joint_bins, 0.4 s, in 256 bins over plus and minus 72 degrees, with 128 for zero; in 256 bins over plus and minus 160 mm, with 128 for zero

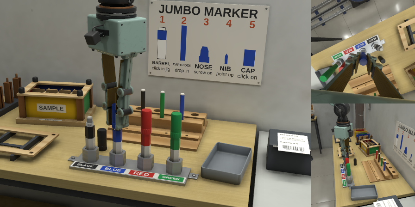R joints 21 40 103 0 37 -167, 752 -271 133, 0 0 -100, 55 84 0, 23. Torso joints 144. Camera -163 -594 508, 92 23 -33, 25 -97 2

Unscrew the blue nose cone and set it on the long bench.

128 128 128 128 128 128 48 128
